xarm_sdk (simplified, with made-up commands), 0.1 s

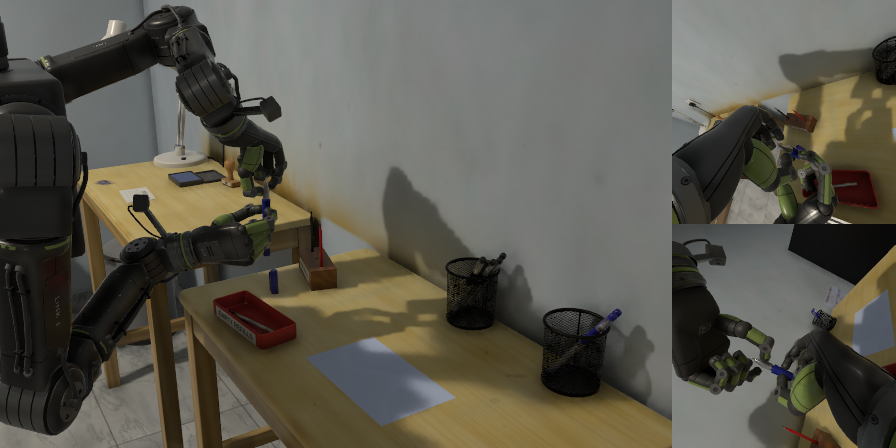R 406 -53 199, 94 21 28, 21 -98 3, 2, tips 18 33 107, 19 55 108, 6 45 63, -10 43 56, -22 42 51. L 399 -47 224, 5 4 -100, -85 -53 -6, 11, tips 17 -29 107, 18 -65 108, 7 -44 74, -10 -40 66, -21 -39 60. Base. Camera -32 -1092 564, 45 83 -33, 88 -48 -2
right.set_servo_cartesian([406.0, -52.8, 198.8, 5.5, -73.5, -172.9])
right.set_gripper_position(19)
right.move_thumb(17.6, 33.1, 107.2)
right.move_index(18.6, 55.3, 108.1)
right.move_middle(6.4, 45.3, 63.0)
right.move_ring(-9.8, 42.8, 55.7)
right.move_little(-21.8, 41.9, 50.7)
left.set_servo_cartesian([399.5, -46.8, 224.2, -176.3, 0.5, -58.0])
left.set_gripper_position(97)
left.move_thumb(17.4, -28.6, 106.8)
left.move_index(17.8, -65.4, 107.8)
left.move_middle(6.7, -43.7, 74.1)
left.move_ring(-9.8, -40.5, 65.9)
left.move_little(-21.1, -38.7, 59.9)
base.move(0.0, 0.0, 0.0)

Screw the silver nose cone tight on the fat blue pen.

right.set_servo_cartesian([406.7, -53.1, 198.8, 5.5, -73.5, -172.9])
right.set_gripper_position(0)
right.move_thumb(18.8, 40.2, 104.2)
right.move_index(20.5, 46.0, 101.6)
right.move_middle(6.4, 45.3, 63.1)
right.move_ring(-10.1, 43.3, 55.9)
right.move_little(-21.4, 42.0, 50.7)
left.set_servo_cartesian([397.6, -48.1, 217.3, -176.3, 0.5, -58.1])
left.set_gripper_position(41)
left.move_thumb(17.4, -33.0, 106.7)
left.move_index(17.8, -61.2, 107.8)
left.move_middle(6.7, -43.7, 74.2)
left.move_ring(-9.8, -40.6, 66.0)
left.move_little(-20.9, -38.6, 59.9)
base.move(-0.1, 0.2, 0.0)
